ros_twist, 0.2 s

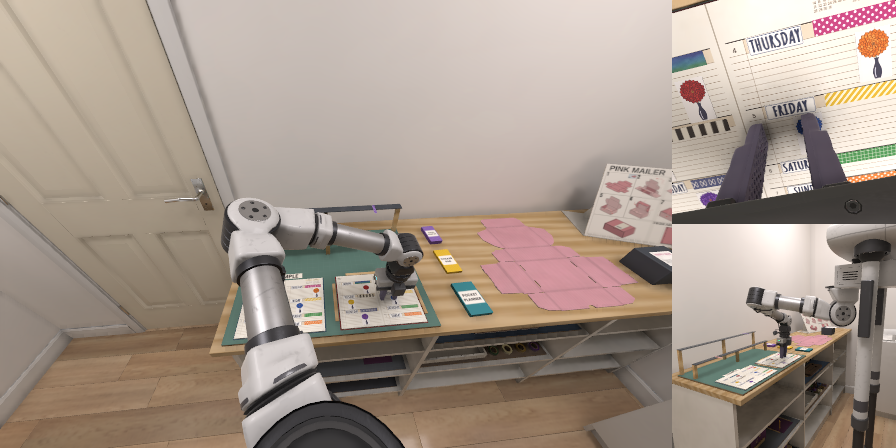R 651 -198 868, 9 3 -100, 2 -100 -3, 29. Base. Camera 255 -6 1484, 78 -5 -63, -7 -100 0

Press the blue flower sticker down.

twist: {linear: {x: 0.007, y: 0.002, z: 0.118}, angular: {x: -0.08, y: -0.16, z: 0.09}}
gripper: {position: 0.068}
cmd_vel: {linear: {x: 0.000, y: 0.000}, angular: {z: 0.00}}
